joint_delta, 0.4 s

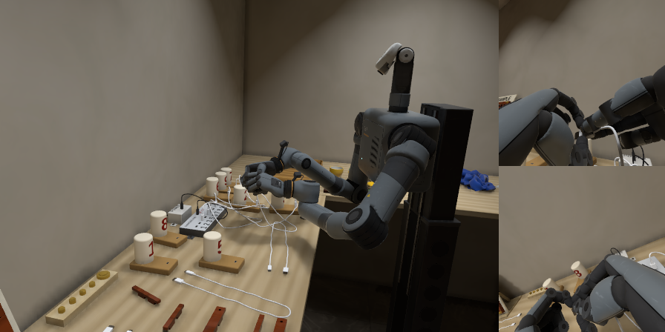R joints 0 7 -27 127 6 -53 82, 549 -13 197, 33 88 -36, 92 -38 -9, 0, tips 17 40 123, 24 50 125, 6 55 125, -13 41 57. L joints 35 42 -73 112 -51 -74 134, 557 6 182, 80 -38 -47, -60 -41 -69, 3, tips 18 -31 107, 25 -57 108, 6 -45 63, -14 -43 56. Torso joints 694. Base. Camera 553 1278 607, 0 -97 -26, -100 0 3

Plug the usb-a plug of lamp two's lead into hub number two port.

R500501499500501500499500t504529486i499484492m500483491r500501499 L501499500499501501498506t500505501i501495501m500500500r500500500 B500500500
